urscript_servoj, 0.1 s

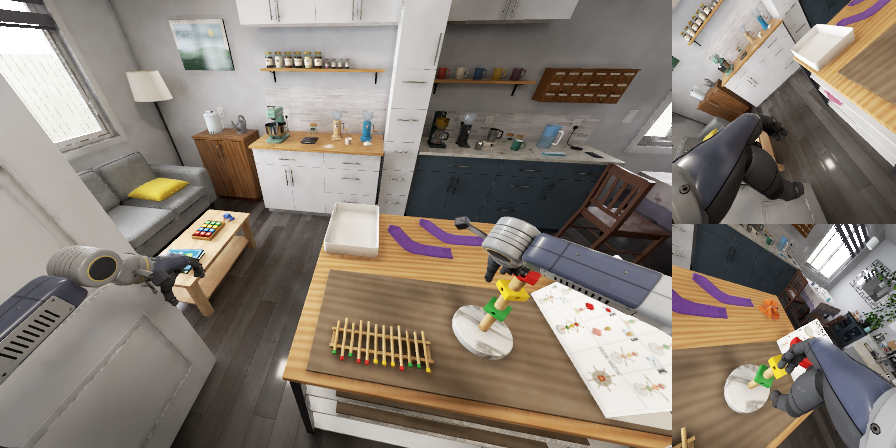R joints 66 95 -98 99 50 -83 94, 514 -421 1245, 5 -9 -99, 56 -82 10, 34, tips 15 24 124, 24 73 125, 6 74 124, -10 40 65, -21 39 59. L joints 84 74 -83 95 75 -60 -3, 496 400 1213, 2 3 -100, -98 20 -1, 74, tips 15 -2 124, 24 -91 125, 7 -91 126, -10 -40 66, -21 -39 60. Torso joints 836. Base. Head 0 37. Camera 121 0 1711, 79 0 -61, 0 -100 0
servoj([1.1519, 1.6551, -1.7038, 1.7198, 0.8763, -1.4464, 1.6403]) # right
rq_move(163) # right
set_thumb([0.015, 0.024, 0.124]) # right
set_index([0.024, 0.073, 0.125]) # right
set_middle([0.006, 0.074, 0.124]) # right
set_ring([-0.010, 0.040, 0.065]) # right
set_little([-0.021, 0.039, 0.059]) # right
servoj([1.4611, 1.2925, -1.4479, 1.6583, 1.3015, -1.0510, -0.0530]) # left
rq_move(57) # left
set_thumb([0.015, -0.002, 0.124]) # left
set_index([0.024, -0.091, 0.125]) # left
set_middle([0.007, -0.091, 0.126]) # left
set_ring([-0.010, -0.040, 0.066]) # left
set_little([-0.021, -0.039, 0.060]) # left
set_torso([0.836])
set_base([0.000, 0.000, 0.0000])
set_head([0.0006, 0.6500])

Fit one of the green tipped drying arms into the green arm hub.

servoj([1.0285, 1.5573, -1.8027, 1.7034, 0.7904, -1.5548, 1.8722]) # right
rq_move(162) # right
set_thumb([0.015, 0.023, 0.124]) # right
set_index([0.024, 0.074, 0.126]) # right
set_middle([0.006, 0.074, 0.125]) # right
set_ring([-0.010, 0.040, 0.066]) # right
set_little([-0.021, 0.039, 0.060]) # right
servoj([1.4599, 1.2990, -1.4418, 1.6593, 1.3078, -1.0569, -0.0512]) # left
rq_move(59) # left
set_index([0.024, -0.092, 0.125]) # left
set_little([-0.022, -0.039, 0.059]) # left
set_torso([0.832])
set_base([0.000, 0.000, 0.0003])
set_head([0.0016, 0.6503])
